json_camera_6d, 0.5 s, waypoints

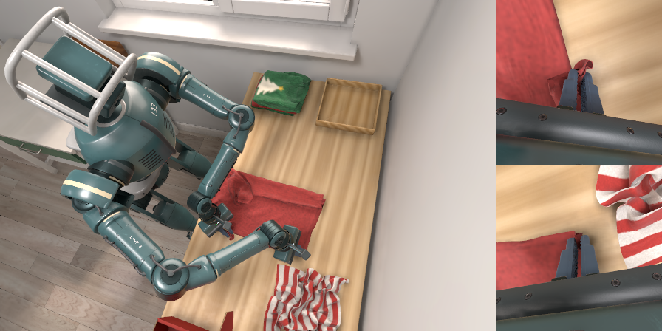R 173 297 982, 49 48 73, -37 87 -32, 7. L -73 245 1044, 39 61 69, -75 65 -15, 8. Base. Camera 1045, -14 -42 -89
{"right": {"position": [0.173, 0.297, 0.982], "rotation": [0.790, 0.108, -0.604, -0.366, 0.872, -0.324], "gripper": 0.007}, "left": {"position": [-0.073, 0.245, 1.044], "rotation": [0.538, 0.463, -0.704, -0.749, 0.646, -0.147], "gripper": 0.008}, "base": [0.000, 0.000, 0.000]}

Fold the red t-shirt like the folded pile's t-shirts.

{"right": {"position": [0.175, 0.295, 0.986], "rotation": [0.792, 0.107, -0.601, -0.368, 0.869, -0.331], "gripper": 0.000}, "left": {"position": [-0.070, 0.243, 1.048], "rotation": [0.542, 0.465, -0.700, -0.748, 0.647, -0.149], "gripper": 0.002}, "base": [0.000, 0.000, 0.000]}
